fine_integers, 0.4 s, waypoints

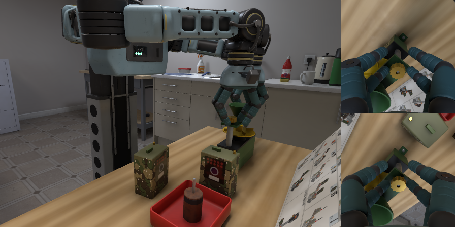R 514 -82 159, 0 0 -100, -76 -65 0, 29, tips 19 -23 131, 19 23 131, -19 22 131, -19 -22 131. L 490 86 158, 0 0 -100, 74 68 0, 31, tips 19 23 131, 19 -23 131, -19 -23 131, -19 23 131. Base. Camera 693 -576 298, -60 76 -25, 78 62 2
51434,-8164,15924,-28529,13128,49,2919,1883,-2269,13097,1857,2271,13105,-1857,2220,13056,-1857,-2223,13062,49034,8617,15817,12649,28743,14,3053,1885,2330,13104,1857,-2342,13096,-1857,-2288,13098,-1857,2286,13067,0,0,0

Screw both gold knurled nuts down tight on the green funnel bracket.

51688,-7982,15953,-29525,10717,57,2963,1883,-2266,13100,1857,2280,13111,-1857,2261,13055,-1857,-2179,13053,48799,8459,15843,10123,29743,3,3061,1885,2327,13107,1857,-2354,13092,-1857,-2287,13101,-1857,2289,13055,-13,-8,0
